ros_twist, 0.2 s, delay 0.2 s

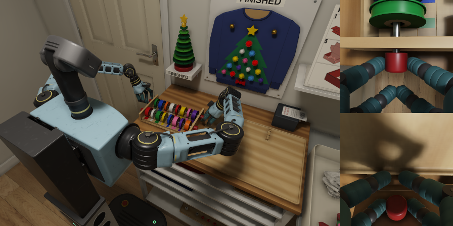R 557 -249 36, -2 47 -88, -100 -4 0, 7, tips 18 -13 129, 19 10 128, -19 19 130, -19 -19 130. L 543 131 38, 13 -36 -93, -99 -4 -12, 19, tips 19 17 130, 19 -18 131, -19 -6 131, -19 6 130. Base. Camera -218 -510 802, 63 40 -66, 51 -86 -4

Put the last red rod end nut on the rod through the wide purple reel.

right_twist: {linear: {x: 0.000, y: 0.000, z: 0.000}, angular: {x: 0.00, y: 0.00, z: 0.00}}
right_gripper: {position: 0.006}
right_thumb: {thumb_x: 0.000, thumb_y: 0.000, thumb_z: 0.000}
right_index: {index_x: 0.000, index_y: 0.000, index_z: 0.000}
right_middle: {middle_x: 0.000, middle_y: 0.000, middle_z: 0.000}
right_ring: {ring_x: 0.000, ring_y: 0.000, ring_z: 0.000}
left_twist: {linear: {x: -0.006, y: -0.002, z: -0.003}, angular: {x: 0.01, y: -1.15, z: -0.03}}
left_gripper: {position: 0.004}
left_thumb: {thumb_x: 0.000, thumb_y: 0.000, thumb_z: 0.000}
left_index: {index_x: 0.000, index_y: 0.000, index_z: 0.000}
left_middle: {middle_x: 0.000, middle_y: 0.000, middle_z: 0.000}
left_ring: {ring_x: 0.000, ring_y: 0.000, ring_z: 0.000}
cmd_vel: {linear: {x: 0.000, y: 0.000}, angular: {z: 0.00}}
